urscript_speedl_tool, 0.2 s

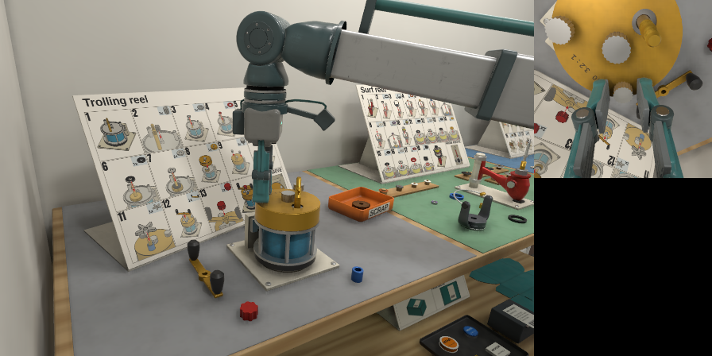R -1 205 550, 0 100 0, -12 0 -99, 26. Base. Camera 336, 1 32 95, 100 -3 0

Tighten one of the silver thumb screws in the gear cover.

speedl(in_tool([0.000, 0.000, 0.000, 0.00, 0.00, -0.02]), a=5)
rq_move(230)
set_base([0.000, 0.000, 0.00])
